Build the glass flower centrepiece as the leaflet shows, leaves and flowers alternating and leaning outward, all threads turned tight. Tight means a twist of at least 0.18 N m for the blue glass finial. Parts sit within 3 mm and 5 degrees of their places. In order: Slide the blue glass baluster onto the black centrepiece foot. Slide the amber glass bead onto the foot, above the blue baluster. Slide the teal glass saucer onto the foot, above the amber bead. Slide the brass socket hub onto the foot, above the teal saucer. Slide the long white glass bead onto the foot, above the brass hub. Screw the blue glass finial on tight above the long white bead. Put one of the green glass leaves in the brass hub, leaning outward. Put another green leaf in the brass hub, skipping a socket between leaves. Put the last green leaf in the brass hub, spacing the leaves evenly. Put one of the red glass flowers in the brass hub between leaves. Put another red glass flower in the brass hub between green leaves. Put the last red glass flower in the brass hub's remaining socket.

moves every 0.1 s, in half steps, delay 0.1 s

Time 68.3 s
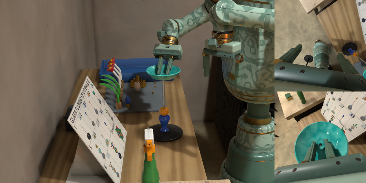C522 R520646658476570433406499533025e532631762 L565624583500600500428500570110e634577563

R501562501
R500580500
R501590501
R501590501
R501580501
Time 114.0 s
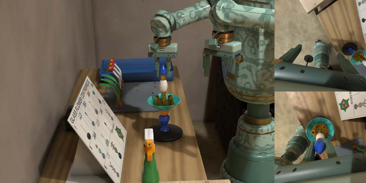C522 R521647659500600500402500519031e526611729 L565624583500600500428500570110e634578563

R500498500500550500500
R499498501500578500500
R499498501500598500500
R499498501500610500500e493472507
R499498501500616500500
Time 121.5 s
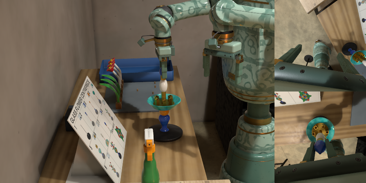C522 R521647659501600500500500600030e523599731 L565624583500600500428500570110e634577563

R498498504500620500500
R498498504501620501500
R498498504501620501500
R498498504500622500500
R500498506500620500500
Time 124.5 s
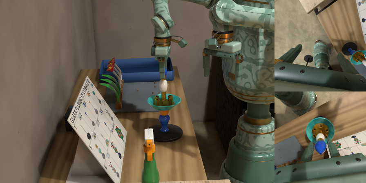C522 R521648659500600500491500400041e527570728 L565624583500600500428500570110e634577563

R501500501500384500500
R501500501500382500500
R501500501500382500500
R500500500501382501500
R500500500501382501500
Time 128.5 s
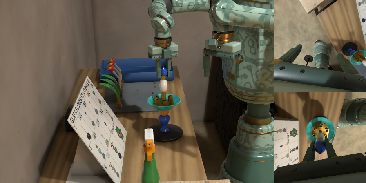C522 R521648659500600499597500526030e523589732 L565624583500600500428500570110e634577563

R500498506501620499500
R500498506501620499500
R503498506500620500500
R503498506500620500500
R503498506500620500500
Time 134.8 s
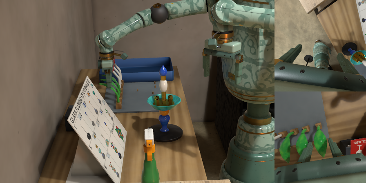C522 R460682726503600501501501400049e521604755 L565624583500600500428500570110e634578563

hold
hold
hold
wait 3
R500498503
hold
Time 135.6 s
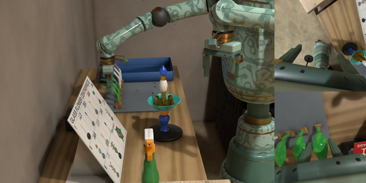C522 R460686726502600501501501400049e521606754 L565624583500600500428500570110e634578563

hold
hold
R500500500500500500487
hold
hold
R501500499499500501492
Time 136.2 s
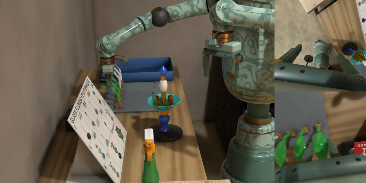C522 R460686726502600501501501400041e521606753 L565624583500600500428500570110e634578563

hold
hold
hold
R503498500499502501500e498488510
R506492500498502504500
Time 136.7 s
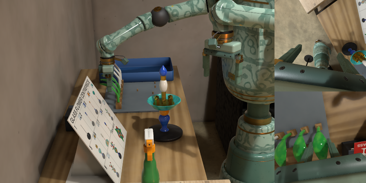C522 R460686726501600501501501400040e521606754 L565624583500600500428500570110e634578563

R504474499
R501456499
R501452499
R501460499
R500476500
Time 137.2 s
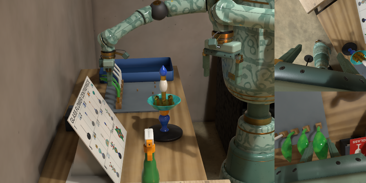C522 R461677726500600501500501400040e521600759 L565624583500600500428500570110e634578563

hold
R501498501
hold
hold
R503478500500498500500
R507458499500494500500
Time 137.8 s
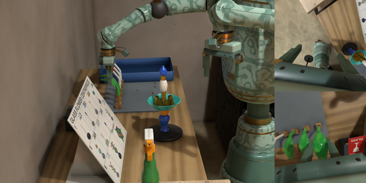C522 R461675726500600501500501400040e520598761 L565624583500600500428500570110e634578563

R533448494500480500500
R564450486500464500500
R594458480500446500500e514454564
R611466475500434497500
R620470469500428497500
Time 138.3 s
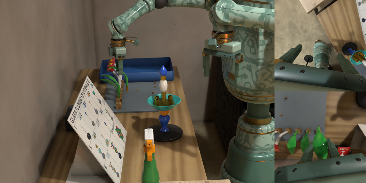C522 R476663722498600500531501405040e522588772 L565624583500600500428500570110e634577563

R618470462501424499500
R614468452501422499500
R612468444501420499500
R606468435500418497500
R598466426501416499500
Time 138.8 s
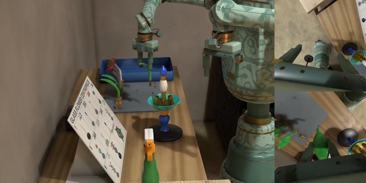C522 R506655711498600500585502448040e525583779 L565624583500600500428500570110e634577563

R590466415501416499500
R583466407501416499500
R572466401501418499500
R562468397500420500500
R554468391499422499500
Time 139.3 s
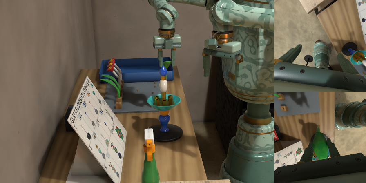C522 R528646687498600500598501522040e521579761 L565624583500600500428500570110e634577563

R547468387499424499500
R538470384500426500500
R531472385499430501500
R522480402499442501500
R512492425499454501500
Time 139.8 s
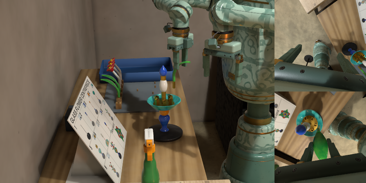C522 R539638657499600500562500578040e524579731 L565624583500600500428500570110e634577563

R498512460497472500500
R488526490497488500500
R487520504
R494508503
hold
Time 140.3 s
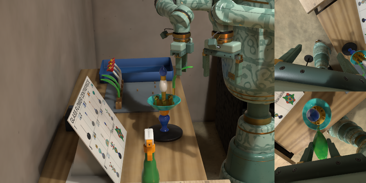C522 R538642650499600499547501588040e527585722 L564624583500600500428500570110e634577563

hold
R491504505
R483510508501502499500
R486514505
R493512501
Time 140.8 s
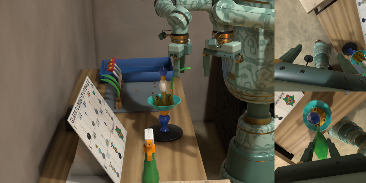C522 R536643651500600500548500588040e526586723 L565624583500600500428500570110e634577563

R499512501
R499514501
R501522501
R501528501
R500528500
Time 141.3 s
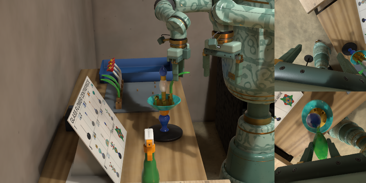C522 R535648651500600500548500588040e526589723 L565624583500600500428500570110e634577563

R500522500
R501514501
R501504501
hold
hold
R500500500500500500510
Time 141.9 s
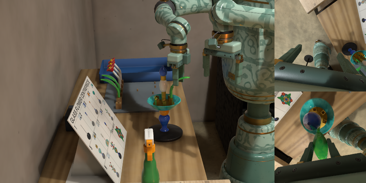C522 R535652651500600500548501588040e526592723 L565624583500600500428500570110e634577563

hold
hold
R501498501
hold
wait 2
R500480500
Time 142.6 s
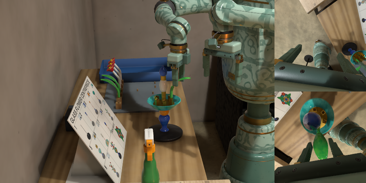C522 R535652651500600500548500588050e526592723 L565624583500600500428500570110e634577563

R499456501
R494426506500506500500
R484408515500516500497
R460420530500532500500
R435452548500548500500
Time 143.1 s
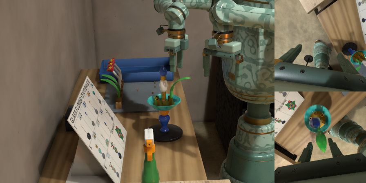C522 R532636653499600499555501584047e526582725 L565624583500600500428500570110e634577563

R418488559500562500500
R411516566501568499500
R409530570503572500500
R412534573501572501500
R416534577501572501500
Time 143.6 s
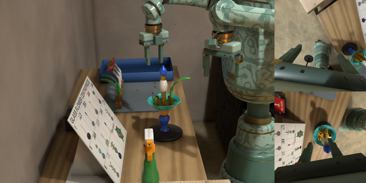C522 R510637669499600501592500538047e522578738 L565624583500600500428500570110e634577563

R419536580500572500500
R423536581500572500500
R427536586500572500500
R430534589500572500500
R434534590500572500500
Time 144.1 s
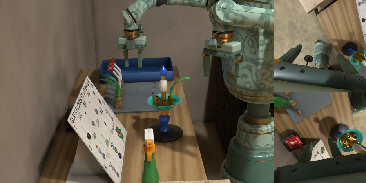C522 R488647690500600501596500472047e520581753 L565624583500600500428500570110e634577563

R440534593503572500500
R442534596503572500500
R446534598500572500500
R448534599499570501500
R452534603500570500500
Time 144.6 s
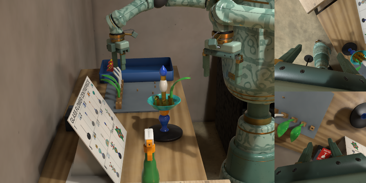C522 R472656716502600501557500418047e521586765 L565624583500600500428500570110e634577563

R456532602500568500500e505510528
R459530594500564500500
R467528578501554501500
R480532552501534501500
R491530522500514500500
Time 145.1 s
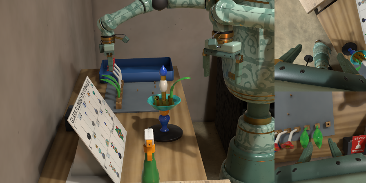C522 R461665740502600500504500400047e522590772 L565624583500600500428500570110e634577563

R497520506500504500500
R500506500
hold
hold
R500510500
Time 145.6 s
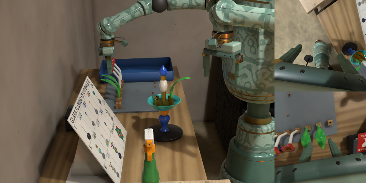C522 R461669741502600500501500400047e522593771 L565624583500600500428500570110e634577563

R500526500503500500500
R500550500
R501568499
R503566500
R501550501
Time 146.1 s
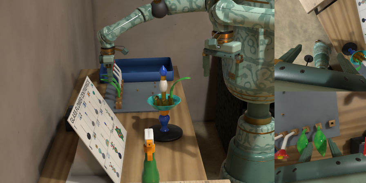C522 R461680741503600501501501400047e522599768 L565624583500600500428500570110e634577563

R500526500499500501500
hold
hold
R503498500500500500488
hold
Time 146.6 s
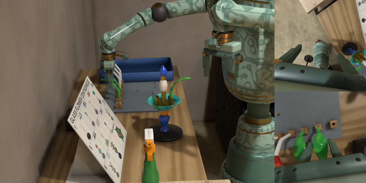C522 R461685741502600501500501400047e522603766 L565624583500600500428500570110e634577563

hold
R500500500500500500492
hold
hold
hold
R501498501500500503500
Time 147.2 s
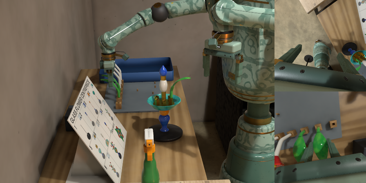C522 R461685741502600501500501400040e522603766 L565624583500600500428500570110e634577563

R504492502500500506500
R504474502
R503456500
R501454501e498468513
R501462501
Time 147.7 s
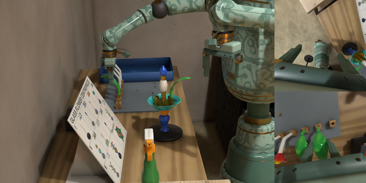C522 R461681741500600501500501400040e522599770 L565624583500600500428500570110e634577563

R500476500
hold
R501498499
hold
R503496500
R503480500
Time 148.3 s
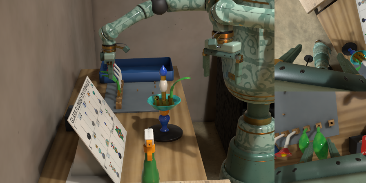C522 R461675741500600501500501400040e522596772 L565624583500600500428500570110e634578563

R503462494
R512448472500496500500
R524446447500490500500
R535450420500486500500
R542460402499484499500e492466466
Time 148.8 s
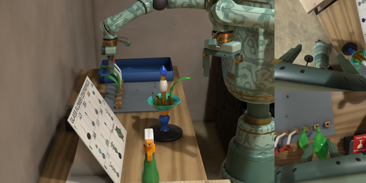C522 R464666735499600501504501400040e522590773 L565624583500600500428500570110e634578563

R544464395499484499500e491470456
R545464394499482499500
R545466394501482499500
R545464394500482500500
R545464394499482499500
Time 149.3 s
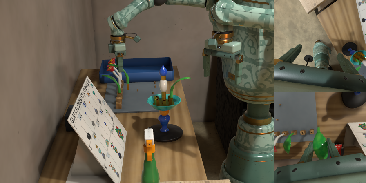C522 R475656708500600501519501402040e521582762 L565624583500600500428500570110e634578563

R545464394499482499500
R544464395500484500500
R545464394500484500500e511480418
R547464395500482500500e516480416
R547464395500482500500
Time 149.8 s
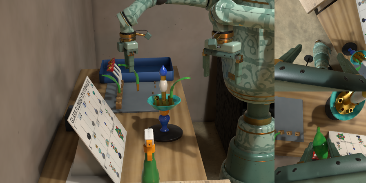C522 R487647680500600501534501406040e522578742 L565624583500600500428500570110e634578563

R545464394499482499500
R544468398499484499500
R542476413499486501500
R537488435499488501500
R529508467
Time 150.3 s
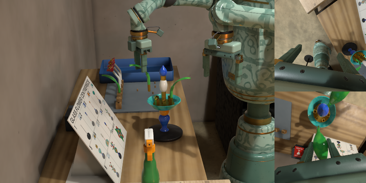C522 R499638653501600501549500413040e529577718 L565624583500600500428500570110e634577563

R521524491
R511520503
R504508504500498500500
R501500501
R500498500500500500500
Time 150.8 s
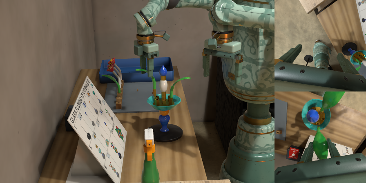C522 R504642649501600500552500414040e530578716 L564624583500600500428500570110e634577563

hold
R501500501
R508504506
R512510510
R512512510500498500500
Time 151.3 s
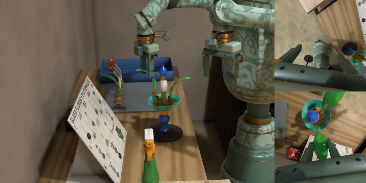C522 R505642649501600500552500414040e530578716 L565624583500600500428500570110e634577563

R508512506
R503512503
R501516501
R501522501e500506500
R501526501
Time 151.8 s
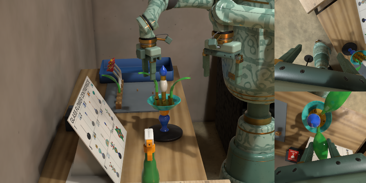C522 R506646650501600500552500415040e529580718 L565624583500600500428500570110e634577563

R500526500
R500524500
R501514501
R501504501499500501500
hold
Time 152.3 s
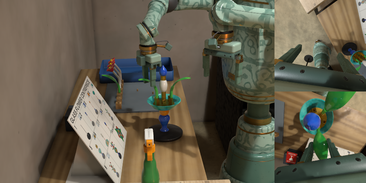C522 R506652651501600501552500415040e529583718 L565624583500600500428500570110e634578563

hold
R500498500500500500510
hold
hold
hold
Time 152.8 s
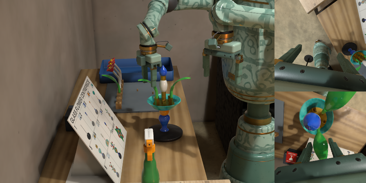C522 R506652651500600500552500415050e529582718 L565624583500600500428500570110e634578563

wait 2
R501480501
R500460503500500500497
R494450517500502500500
R489456535500506500500
R476480564499510501500
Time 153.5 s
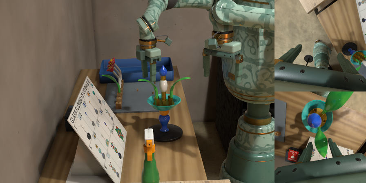C522 R506646652500600500552500414047e528579720 L565624583500600500428500570110e634578563

R466508590498512504500
R459522605498514504500e476490597
R459522608498516504500
R460522609498516504500
R460524609500516503500
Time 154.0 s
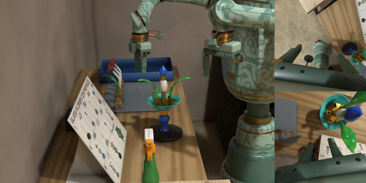C522 R497646675497600498541500409047e522575742 L564624583500600500429500570110e634577563

R459524608500516503500
R457524609498516504500
R460524609498516504500
R460524609500516503500
R459524611501516504500
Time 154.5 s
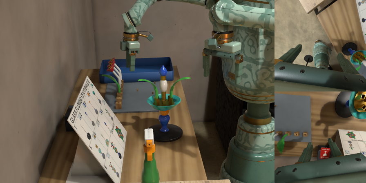C522 R485653704493600497528500404047e522578767 L565624583500600500428500570110e634577563

R457524609500516506500
R457522609500516506500e521510563
R460522609500516506500
R459522608501516504500
R460524606501516504500
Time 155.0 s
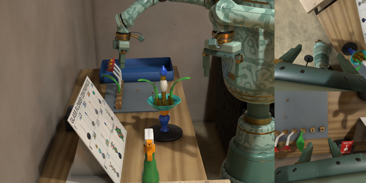C522 R474660733488599498513500401047e527582785 L565624583500600500428500570110e634578563

R462522599500516506500
R467522587500514506500
R480526555
R492528524
R498518507
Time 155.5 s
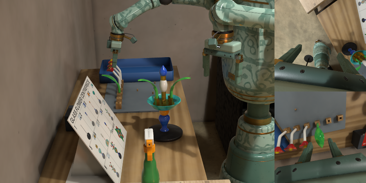C522 R465666756485599500501500400047e531588793 L565624584500600500428500570110e634578563

R500506500500502500500
hold
hold
R499510499
R494524497
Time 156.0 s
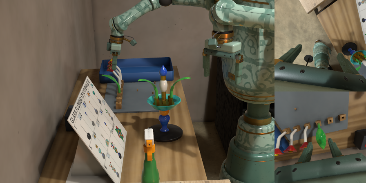C522 R464669757485599500500500400047e530589793 L565624583500600500428500570110e634578563

R490548498
R489566500
R492564500e489526474
R494550500
R497526500
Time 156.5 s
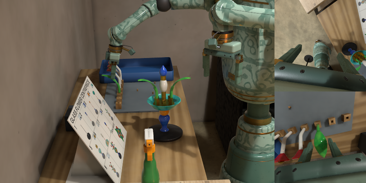C522 R462682757485599500500500400047e528596787 L564624583500600500428500570110e634578563

hold
hold
R500498500501500501488
hold
R500500500500500500500
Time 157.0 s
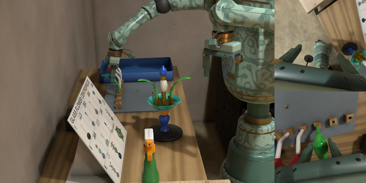C522 R462685757485599500500500400040e527597786 L565624583500600500428500570110e634577563

R501500501500500500492
R501500501500500500492
hold
hold
hold
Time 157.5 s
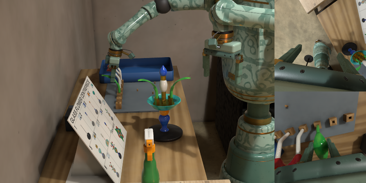C522 R462685757485599500500500400040e527597786 L565624583500600500428500570110e634577563

hold
R503498500500500503500
R504492502498500504500
R504474502
R501456501
R500452500501500501500
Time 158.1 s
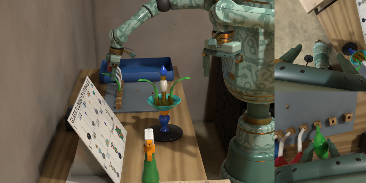C522 R462682757483598500500500400040e528596788 L565624583500600500428500570110e634578563

R500460500
R501478501
R500492500
hold
hold
R501478499500498500500
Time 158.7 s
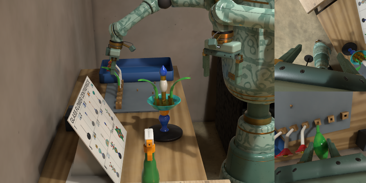C522 R462675757482598500500500400040e529592790 L565624583500600500428500570110e634577563

R506456494500492500500
R518446478500466500500
R529448461500436500500
R535456447500414500500
R541466442500406497500e504492507
